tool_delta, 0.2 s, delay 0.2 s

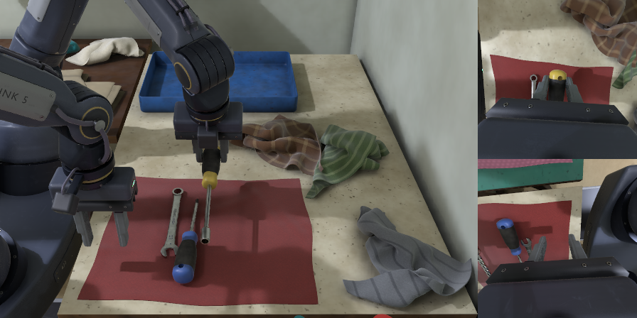R -206 545 543, 0 100 0, -100 0 0, 44. L -49 520 728, 0 95 32, 100 0 -1, 33. Base. Camera 611, 0 59 81, 100 0 0

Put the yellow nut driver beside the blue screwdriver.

R500500500500500500500 L478494530500499500468 B500500500
